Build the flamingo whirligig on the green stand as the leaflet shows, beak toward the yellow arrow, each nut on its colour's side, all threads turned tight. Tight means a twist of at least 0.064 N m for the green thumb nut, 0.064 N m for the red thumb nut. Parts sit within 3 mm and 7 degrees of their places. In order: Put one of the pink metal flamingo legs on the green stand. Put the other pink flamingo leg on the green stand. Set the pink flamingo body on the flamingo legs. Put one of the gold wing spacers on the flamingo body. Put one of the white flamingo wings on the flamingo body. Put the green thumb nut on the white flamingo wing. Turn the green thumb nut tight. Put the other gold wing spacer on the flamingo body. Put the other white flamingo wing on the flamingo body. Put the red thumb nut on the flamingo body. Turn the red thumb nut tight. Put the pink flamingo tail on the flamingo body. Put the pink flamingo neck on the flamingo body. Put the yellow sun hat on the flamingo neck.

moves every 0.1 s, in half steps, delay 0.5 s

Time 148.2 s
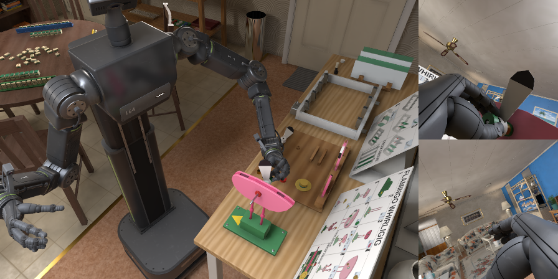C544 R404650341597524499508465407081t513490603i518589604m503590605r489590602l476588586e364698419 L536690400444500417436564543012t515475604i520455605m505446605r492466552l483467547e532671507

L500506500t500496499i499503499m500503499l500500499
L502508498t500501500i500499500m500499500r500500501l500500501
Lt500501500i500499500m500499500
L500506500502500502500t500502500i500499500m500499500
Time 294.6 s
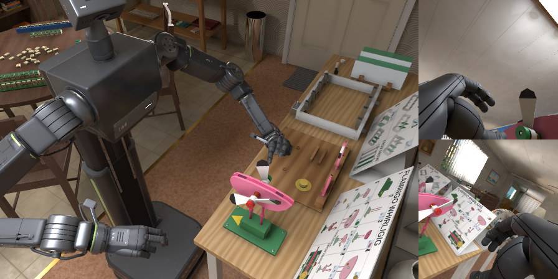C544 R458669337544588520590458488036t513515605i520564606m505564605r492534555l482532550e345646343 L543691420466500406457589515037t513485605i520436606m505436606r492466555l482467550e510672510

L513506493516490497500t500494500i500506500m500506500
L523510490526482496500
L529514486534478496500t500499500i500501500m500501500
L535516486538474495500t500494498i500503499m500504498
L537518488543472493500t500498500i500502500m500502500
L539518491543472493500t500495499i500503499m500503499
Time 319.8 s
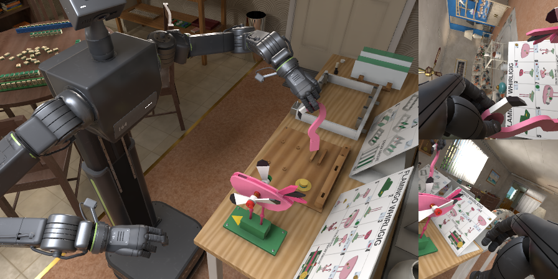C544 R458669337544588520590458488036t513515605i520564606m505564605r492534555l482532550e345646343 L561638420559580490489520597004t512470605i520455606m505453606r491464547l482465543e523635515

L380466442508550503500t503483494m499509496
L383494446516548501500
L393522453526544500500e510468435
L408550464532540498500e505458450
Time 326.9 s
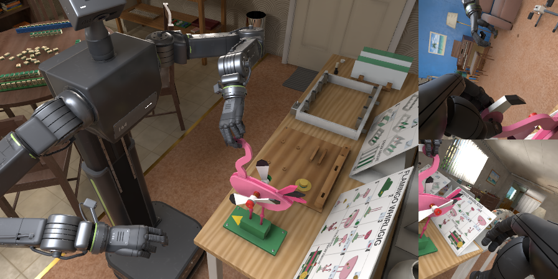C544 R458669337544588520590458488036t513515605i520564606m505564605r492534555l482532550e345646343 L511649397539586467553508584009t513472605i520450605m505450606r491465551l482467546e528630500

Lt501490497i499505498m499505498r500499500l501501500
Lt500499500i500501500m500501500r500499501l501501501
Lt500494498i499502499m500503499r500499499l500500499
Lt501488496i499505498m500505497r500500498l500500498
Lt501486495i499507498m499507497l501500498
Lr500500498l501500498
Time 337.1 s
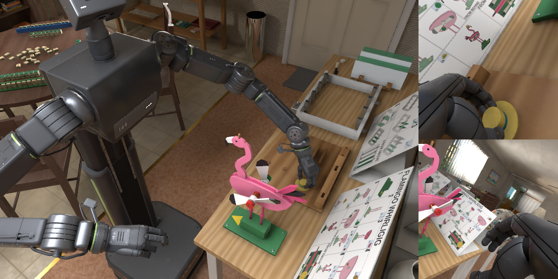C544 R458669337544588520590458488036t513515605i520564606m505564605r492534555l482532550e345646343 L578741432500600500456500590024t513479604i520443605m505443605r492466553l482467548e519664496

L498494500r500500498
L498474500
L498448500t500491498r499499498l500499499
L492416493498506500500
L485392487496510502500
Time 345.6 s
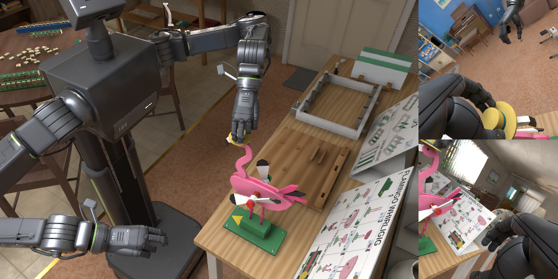C544 R458669337544588520590458488036t513515605i520564606m505564605r492534555l482532550e345646343 L512641398500600498521502598035t512484605i520437606m505437606r492466555l482467549e528617492

hold
L504478502496496504500
L512462503491492507500
L526458500483486515500
L540470499477480520500
L550484497470476526500
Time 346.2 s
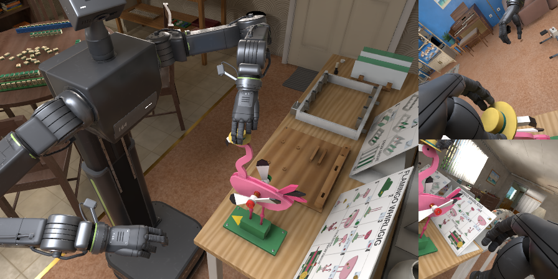C544 R458669337544588520590458488036t513515605i520564606m505564605r492534555l482532550e345646343 L512641398500600498521502598042t512488605i520433606m505433605r492466555l482467550e528617492

L554494500468476528500e497534542
L556504500468476530500e495536546
L554510500468476530500e495542542
L552518501466478532500e493550538
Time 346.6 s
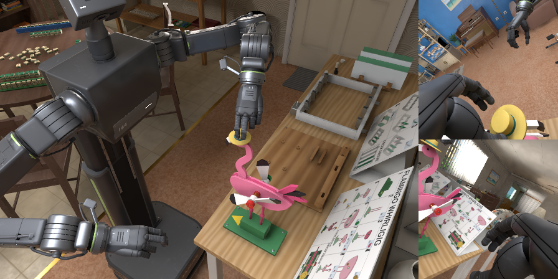C544 R458669337544588520590458488036t513515605i520564606m505564605r492534555l482532550e345646343 L515636397494599490515511598042t512488605i520433606m505433605r492466555l482467550e528617495

L552524501466478532500
L554534504466480532500
L552542503466480532500
L552550505468478534500
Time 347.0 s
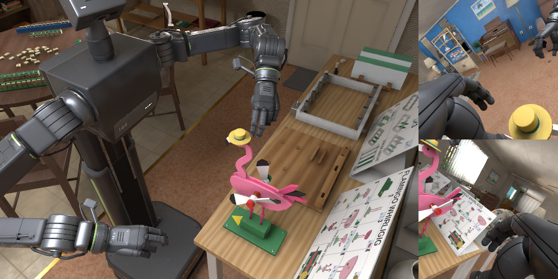C544 R458669337544588520590458488036t513515605i520564606m505564605r492534555l482532550e345646343 L522636396482595474501526596042t512488605i520433606m505433605r492466555l482467550e528621500

L550558507468478534500
L549568511468478534500
L549576513470478534500
L549586517470478534500
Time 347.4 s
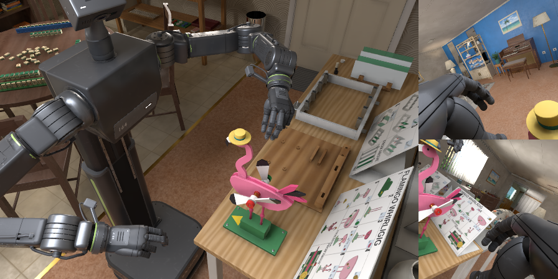C544 R458669337544588520590458488036t513515605i520564606m505564605r492534555l482532550e345646343 L531640395469582452482544588042t512488605i520433606m505433605r492466555l482467550e526632507

L547594521472478536500
L542602527471480538500
L536606532471486538500
L528606534471492540500e429626477
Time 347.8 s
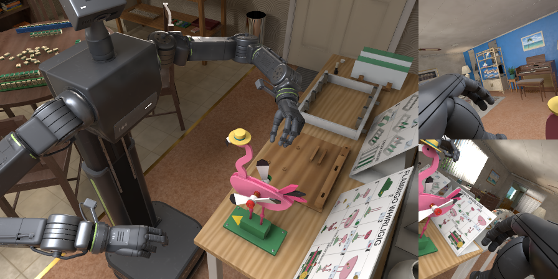C544 R458669337544588520590458488036t513515605i520564606m505564605r492534555l482532550e345646343 L539649396461566435463553576042t512488605i520433606m505433605r492466555l482467550e523645511

L520602533469498538500e423624459
L508598531467504538500e420618442
L496594526464508536500e420604431
L485588519464510534500e427588423
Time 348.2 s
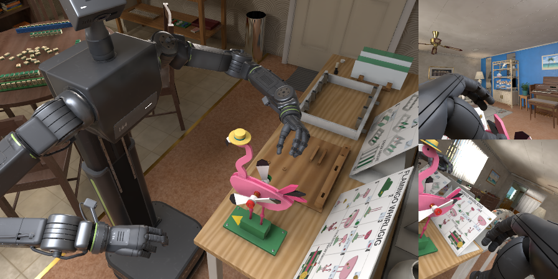C544 R458669337544588520590458488036t513515605i520564606m505564605r492534555l482532550e345646343 L546664399457546422444554563042t512488605i520433606m505433605r492466555l482467550e516662511

L475576508466510530500e435568421
L467554490475508520500e449550430
L464532474483506513500
L472514472
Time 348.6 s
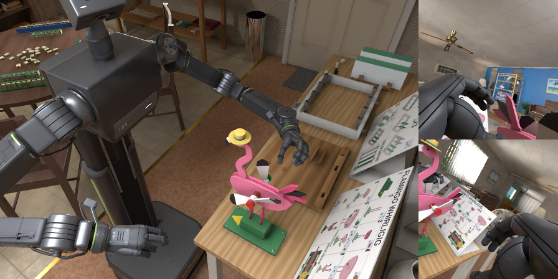C544 R458669337544588520590458488036t513515605i520564606m505564605r492534555l482532550e345646343 L549679403450522416433551554042t512488605i520433606m505433605r492466555l482467550e504681504

hold
hold
hold
L498498502
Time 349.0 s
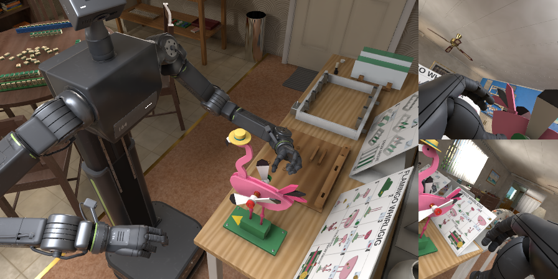C544 R458669337544588520590458488036t513515605i520564606m505564605r492534555l482532550e345646343 L545689404445503417429550549042t512488605i520433606m505433605r492466555l482467550e496689495

hold
L498498500
L496496498
L496496496
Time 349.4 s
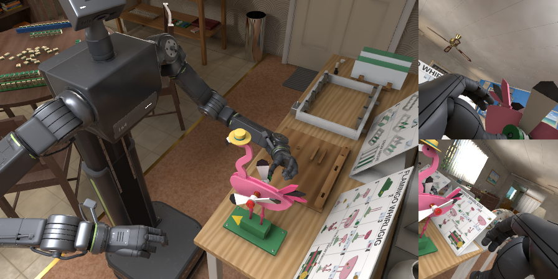C544 R458669337544588520590458488036t513515605i520564606m505564605r492534555l482532550e345646343 L543690401444500417428550549042t512488605i520433606m505433605r492466555l482467550e493692491

L496496496
L496498498
L496498498
hold
hold
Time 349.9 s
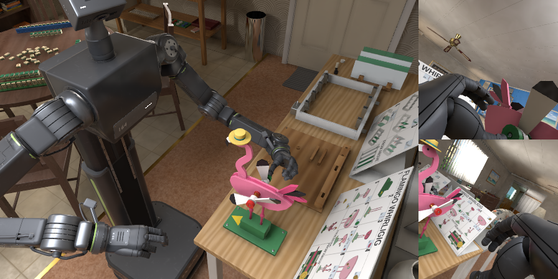C544 R458669337544588520590458488036t513515605i520564606m505564605r492534555l482532550e345646343 L542690400444500417428550549042t512488605i520433606m505433605r492466555l482467550e493692491

L498498500
hold
L498500500
L498500500
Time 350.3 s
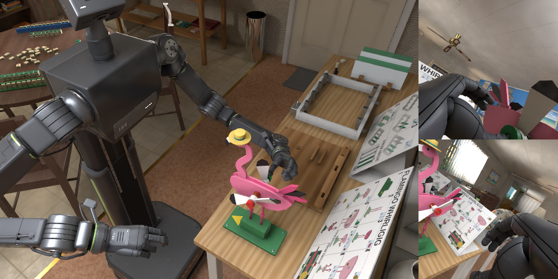C544 R458669337544588520590458488036t513515605i520564606m505564605r492534555l482532550e345646343 L542689399444500417428550549042t512488605i520433606m505433605r492466555l482467550e493692491

hold
L498498500
hold
hold
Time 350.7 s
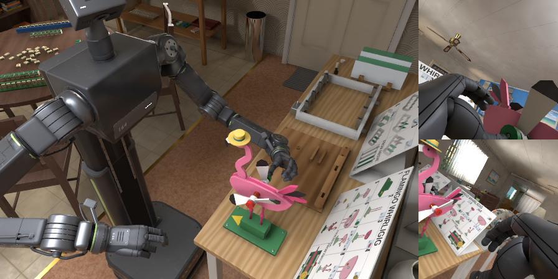C544 R458669337544588520590458488036t513515605i520564606m505564605r492534555l482532550e345646343 L542689399444500417428550549042t512488605i520433606m505433605r492466555l482467550e493692490

hold
hold
hold
hold
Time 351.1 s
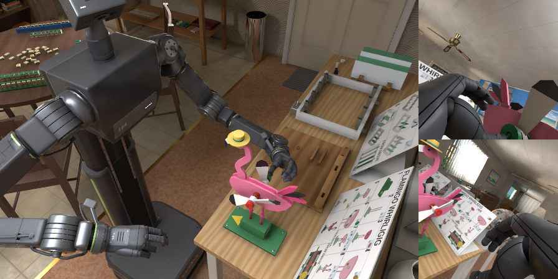C544 R458669337544588520590458488036t513515605i520564606m505564605r492534555l482532550e345646343 L542690398444500417428550549042t512488605i520433606m505433605r492466555l482467550e493692490

Lt501501500
L500498504
hold
L502498506
L503500510
L505500512t499500500
L505500512
hold
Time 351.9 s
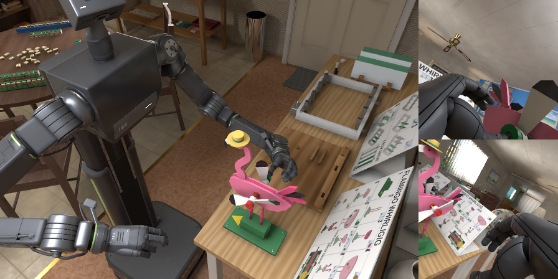C544 R458669337544588520590458488036t513515605i520564606m505564605r492534555l482532550e345646343 L542689398444500417428550549043t513488605i520433606m505433605r492466555l482467550e493692490

hold
L500498502
hold
hold
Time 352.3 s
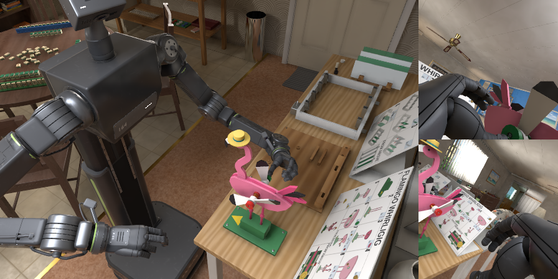C544 R458669337544588520590458488036t513515605i520564606m505564605r492534555l482532550e345646343 L542690400444500417428550549043t513489605i520433606m505433605r492466555l482467550e493692491

hold
hold
hold
L506496526504500498500
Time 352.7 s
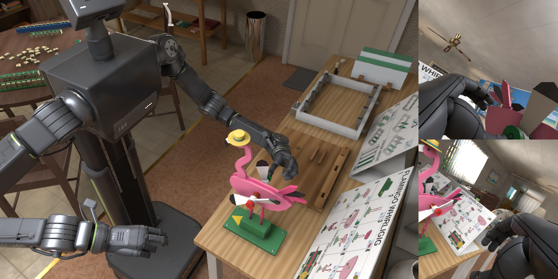C544 R458669337544588520590458488036t513515605i520564606m505564605r492534555l482532550e345646343 L543690400444500417428550549043t512489605i520433606m505433605r492466555l482467550e493691491

L512490553510500495500
L510478585521500487500
L499466604531502480500
L484452617538504476500
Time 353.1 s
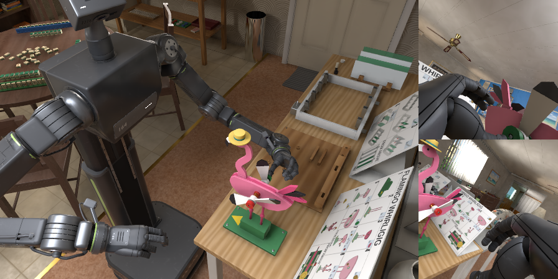C544 R458669337544588520590458488036t513515605i520564606m505564605r492534555l482532550e345646343 L543690400444500417428550549043t512489605i520433606m505433605r492466555l482467550e493691491

L472442622542504475500e509424659
L465438626542504477500e505402663
L461438626544502477500
L464440622544500479500
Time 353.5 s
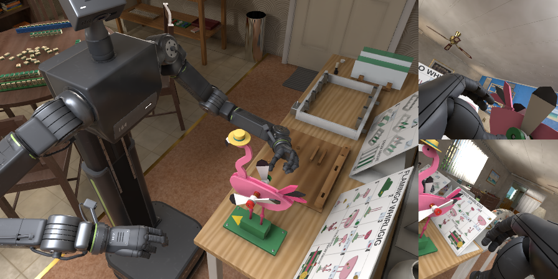C544 R458669337544588520590458488036t513515605i520564606m505564605r492534555l482532550e345646343 L544687410444511418431549553043t512489605i520433606m505433605r492466555l482467550e494689502

L466444612546500479500
L469448596546502479500
L473456576546506479500
L476464559545508481500
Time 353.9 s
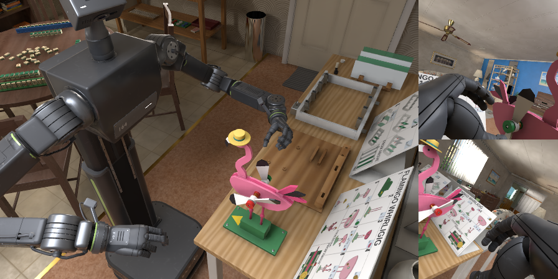C544 R458669337544588520590458488036t513515605i520564606m505564605r492534555l482532550e345646343 L540679430447537424438544565043t512489605i520433606m505433605r492466555l482467550e495675528

L481474545545508481500
L488482535541506485500
L494490530533502486500
L499494520521500491500
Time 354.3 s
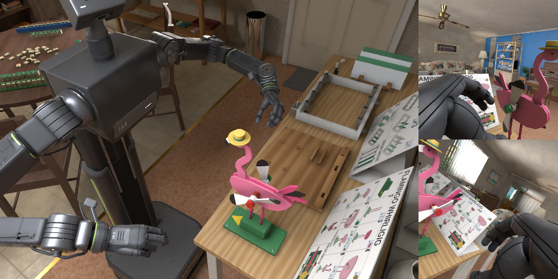C544 R458669338544588520590458488036t513515605i520564606m505564605r492534555l482532550e345646343 L536673446453558434441535573043t512489605i520433606m505433605r492466555l482467550e493658544

hold
hold
hold
hold
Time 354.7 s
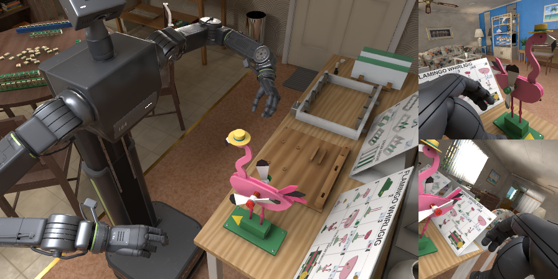C544 R458669337544588520590458488036t513515605i520564606m505564605r492534555l482532550e345646343 L533669454458578453447520582043t512488605i520433606m505433605r492466555l482467550e493641551

hold
hold
L496498500
L494498500
hold
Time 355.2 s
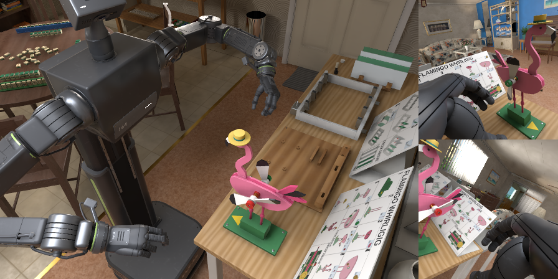C544 R458669337544588520590458488036t513515605i520564606m505564605r492534555l482532550e345646343 L534669456460581457447518583043t512488605i520433606m505433605r492466555l482467550e492641551

hold
L498498502
hold
hold
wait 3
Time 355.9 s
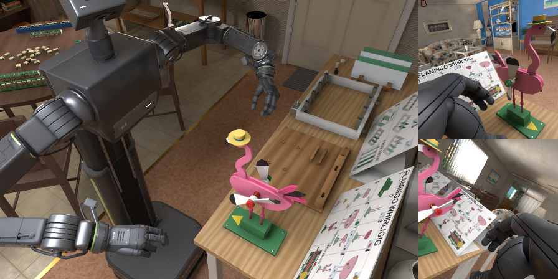C544 R458669337544588520590458488036t513515605i520564606m505564605r492534555l482532550e345646343 L533669455460581457447518583043t512488605i520433606m505433605r492466555l482467550e492641551

hold
hold
hold
hold
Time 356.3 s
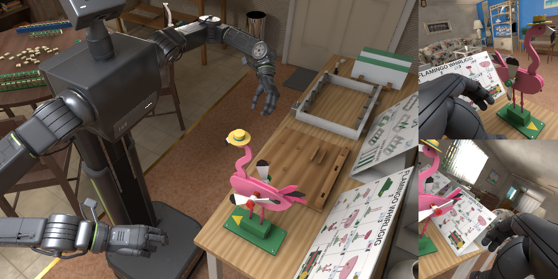C544 R458669337544588520590458488036t513515605i520564606m505564605r492534555l482532550e345646343 L533669455460581457447518583043t512488605i520433606m505433605r492466555l482467550e492641551

hold
hold
hold
hold
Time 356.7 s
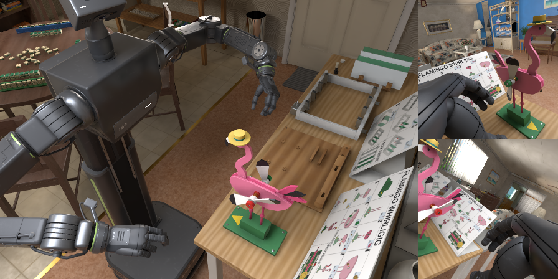C544 R458669337544588520590458488036t513515605i520564606m505564605r492534555l482532550e345646343 L533669455460581457447518583043t512488605i520433606m505433605r492466555l482467550e492641551

done
